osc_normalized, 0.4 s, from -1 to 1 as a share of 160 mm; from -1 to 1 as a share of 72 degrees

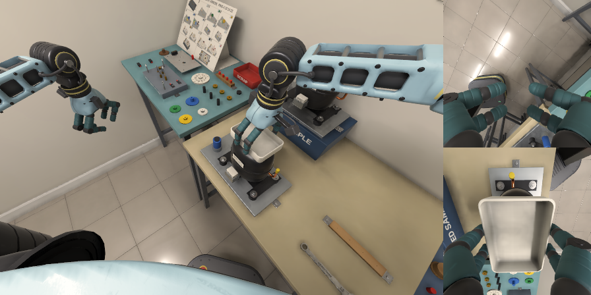R 460 -4 1005, 4 6 -100, -76 65 1, 88, tips 19 -52 132, 19 52 131, -19 52 132, -19 -52 132. L 435 480 960, 0 0 -100, 99 -11 0, 28, tips 19 22 109, 19 -22 109, -19 -22 109, -19 22 108. Base. Camera 125 19 1393, 58 13 -81, 22 -97 0

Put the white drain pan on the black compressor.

[0.000, 0.000, 0.000, 0.000, 0.000, 0.000, -0.89, 0.000, -0.054, 0.000, 0.000, 0.050, -0.001, 0.000, 0.050, -0.001, 0.000, -0.048, -0.001, 0.000, 0.000, 0.000, 0.000, 0.000, 0.000, 0.50, 0.000, 0.000, 0.000, 0.000, 0.000, 0.000, 0.000, 0.000, 0.000, 0.000, 0.000, 0.000, 0.000, 0.000, 0.000]
